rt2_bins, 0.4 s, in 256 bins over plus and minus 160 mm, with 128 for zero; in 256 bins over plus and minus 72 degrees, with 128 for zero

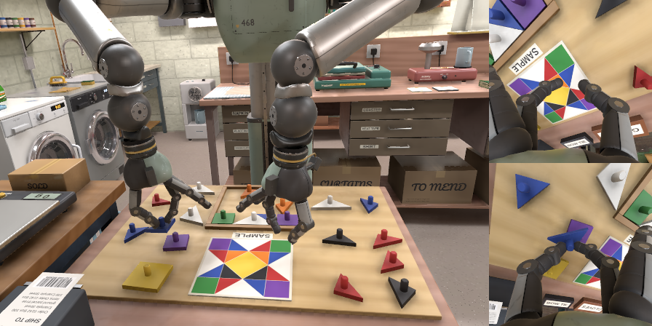R 542 -190 878, -6 9 -99, -57 81 10, 9, tips 0 -15 145, 23 95 135, 0 12 146, -23 96 134. L 555 68 870, -7 -8 -99, 60 79 -11, 22, tips 0 21 145, 23 -102 129, 0 -19 147, -23 -103 129. Base. Camera 1147 122 1243, -91 -19 -36, -18 98 -6

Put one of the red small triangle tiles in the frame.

0 59 178 128 128 127 131 255 128 128 128 128 128 128 128 128 128 128 130 126 178 190 125 128 128 128 209 128 128 128 128 128 128 128 128 128 128 128 128 128 128 128
